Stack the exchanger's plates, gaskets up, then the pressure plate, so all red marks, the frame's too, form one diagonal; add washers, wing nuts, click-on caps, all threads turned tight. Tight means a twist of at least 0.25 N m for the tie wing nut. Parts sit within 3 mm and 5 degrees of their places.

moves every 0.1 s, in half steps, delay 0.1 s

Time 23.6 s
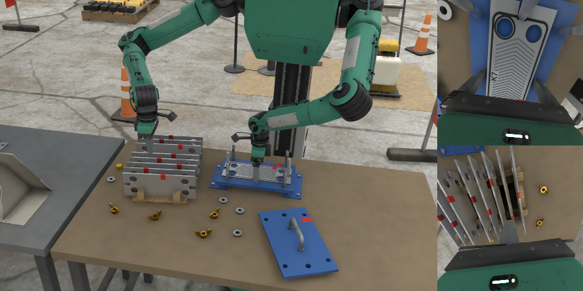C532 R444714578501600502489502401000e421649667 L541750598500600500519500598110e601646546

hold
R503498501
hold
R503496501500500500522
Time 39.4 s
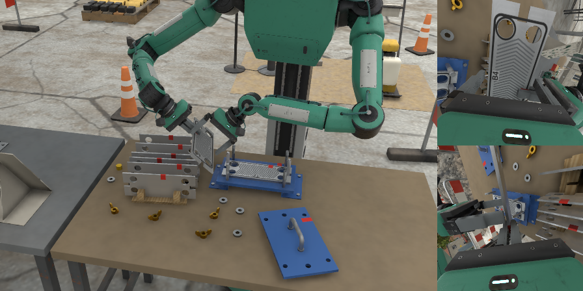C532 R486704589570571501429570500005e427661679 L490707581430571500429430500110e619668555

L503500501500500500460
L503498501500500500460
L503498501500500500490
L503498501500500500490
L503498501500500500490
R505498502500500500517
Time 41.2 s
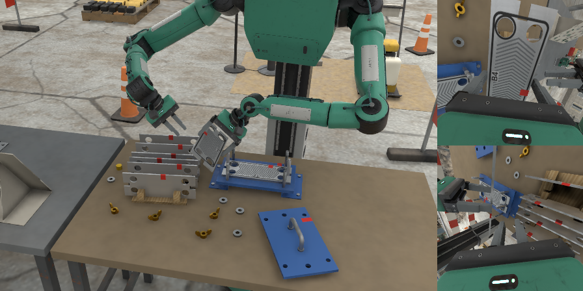C532 R469703591557581513426557465022e424655677 L498711585438578510427438528099e620660549

R439560514467426534500 L583528533470576474500
R439558514468424536500 L585526532469576472500e472420467
R439556513468424536500 L584526530469576472500e464426474
R441554507469426534500e490482514 L584526530469576472500e459436485
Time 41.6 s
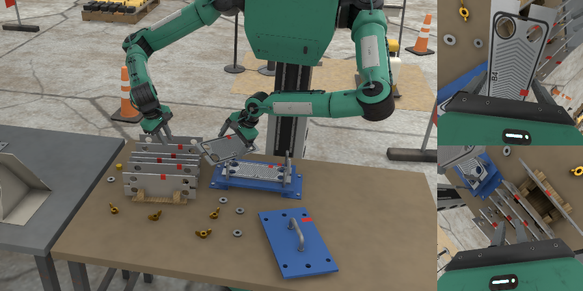C532 R456716593527595515448528419022e423654676 L515717591462591519446462575099e617643541

R447550506472432531500 L586528528470576474500e454444490
R455542505474440528500 L587526525468576475500
R470528504481460519500 L581524521470572474500
R486512503491480510500 L572520520473564477500
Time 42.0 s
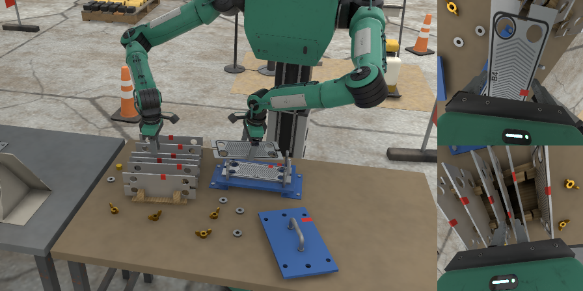C532 R445726594502600503488503401022e421650680 L532723596488599511490488599099e608631539

R496504501498492505500 L551514514480546484500
L532508508488526489500
L516502503496512495500
hold
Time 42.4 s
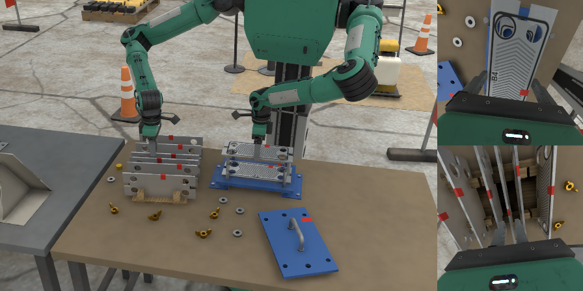C532 R443728594499600501494501400022e421649681 L541726598500600500518500598099e600627540

hold
hold
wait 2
R503508501 L503508501
R503522501 L504518501
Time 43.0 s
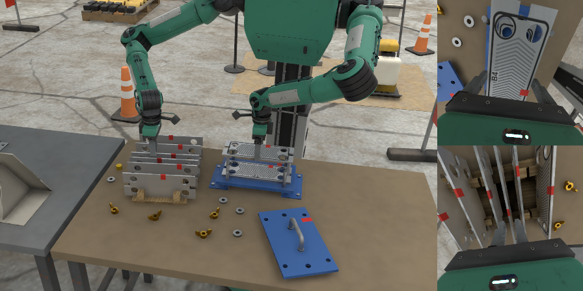C532 R443728594499600501493501400022e421649681 L541726598500600501519499598099e600627540

R503540501 L504524501498500501500e492514507
R503550501 L503524501e491510505
R503546503 L503526503
R503530503498500501478 L503532503
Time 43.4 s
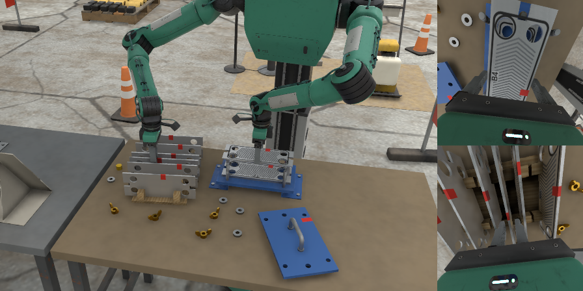C532 R444735594499600501494501400022e423653680 L542731598500600500519500598099e599630541

R503514501 L503544501
L503552501500500500500
L503552501
L500546500e506540513
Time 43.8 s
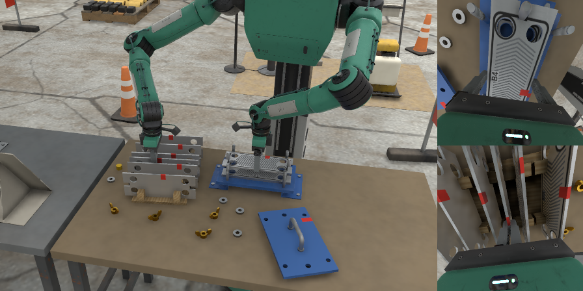C532 R444739595499600500494500400004e423654680 L542740598500600500519500598100e598636543

L502532499e516538509
R503496501500500500500 L503516501e519530506
R503476501 Le511516502
R503450501 L503498501500500500511
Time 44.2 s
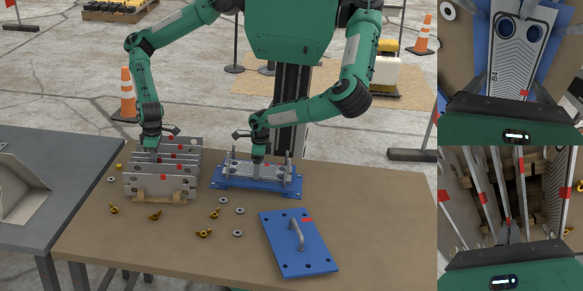C532 R444739595499600501494501400004e423654680 L541748598500600500519500598100e601644545

R503418501
R503394501500502500500
R509392501503506497500
R517402500506514494500 L503496501
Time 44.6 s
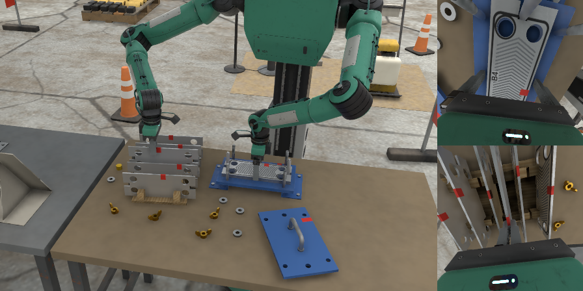C532 R443725595499600500493500400004e420648682 L541748598501600500519500598110e601644545

R536430500514532485500 L503482501
R554456498519550476500 L503462501
R570476495526562470500 L500432500
R576486495529568469500 L497410499503496503500
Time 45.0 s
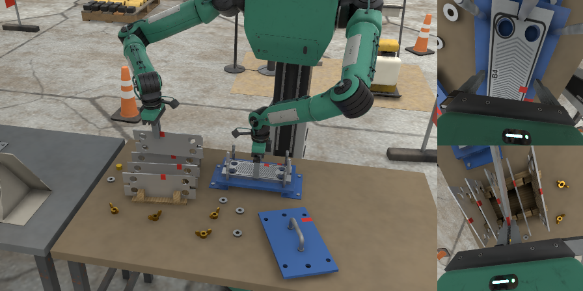C532 R450709594510599508472511405004e419646679 L542744598501600500519500598110e601642544

R580488494531572468500 L486408496509482508500e524450477
R580488494531572468500 L473422495515464512500
R580486492529572467500 L456438488521446518500
R576486489529572467500 L444450483527434523500
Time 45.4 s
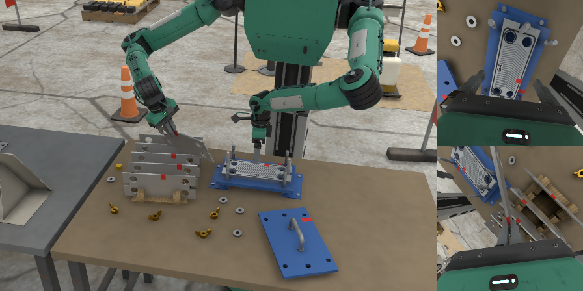C532 R466707593538591517435539435004e423654674 L538726597495600506506495600110e606633540

R574484487529570467500 L436454480530426526500
R569484487528566469500 L434456480532426527500e554536505
R556488491521552476500 L433456478531426528500
R539490495514536485500 L435454476530426526500
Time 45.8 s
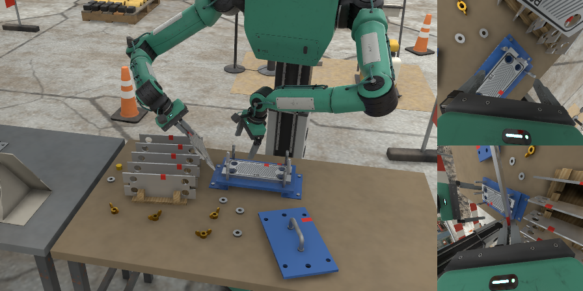C532 R481705590564576508425564483004e426660677 L525717593472594518460472587110e619639539

R520494497508518491500 L436454473531424528500
L435454471531426528500
L437454471531426528500e516566535
R503496501498500501500 L440456472528428526500
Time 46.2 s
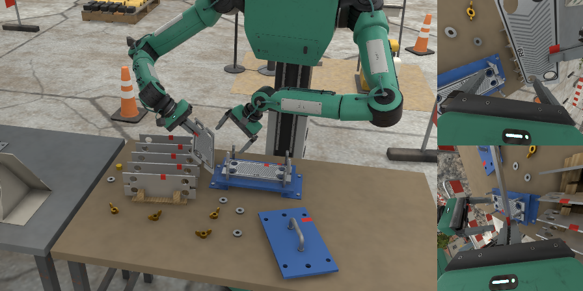C532 R486704589570571502429570500004e428661679 L510707587446583516430446546110e626651544

L450462477524440521500
L464472483518456515500
L482482489508474510500
L495492498502488506500
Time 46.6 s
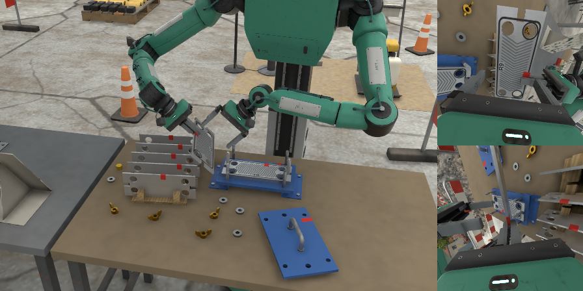C532 R486704589570571501429570500004e428661679 L499699582431572503428431503110e627664552

hold
R503498501
hold
hold
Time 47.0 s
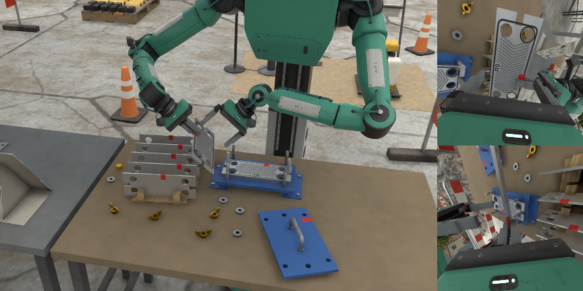C532 R486704589570571501429570500004e428661679 L498699581429571500429429499110e627666554

hold
L492514501500502500500
L478528499499502498500
L468536500e467506507
L466532501e467506507
